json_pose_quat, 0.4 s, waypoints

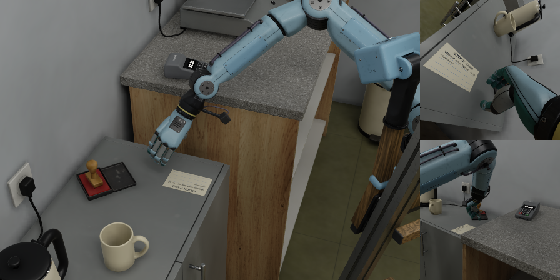R 630 519 65, 35 19 -92, -61 79 -7, 44, tips 15 17 124, 21 76 126, 5 76 125, -12 77 122, -27 79 110. Camera -556 972 1103, 71 -35 -61, -44 -90 1
{"arm": {"position": [0.630, 0.519, 0.065], "rotation": [0.200, -0.323, 0.924, 0.033], "gripper": 0.044, "thumb": [0.015, 0.017, 0.124], "index": [0.021, 0.076, 0.126], "middle": [0.005, 0.076, 0.125], "ring": [-0.012, 0.077, 0.122], "little": [-0.027, 0.079, 0.110]}}

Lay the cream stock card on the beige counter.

{"arm": {"position": [0.633, 0.520, 0.020], "rotation": [0.216, -0.362, 0.906, 0.042], "gripper": 0.045}}
